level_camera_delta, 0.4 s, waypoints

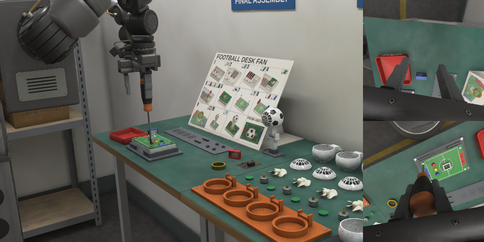R -120 261 1346, -1 100 1, -33 -1 94, 29. L -192 317 1697, 0 100 0, 93 0 37, 48. Base. Camera 469, -2 25 97, 100 6 0

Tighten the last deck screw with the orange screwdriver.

R500510501500504500492 L500500500 B500500501
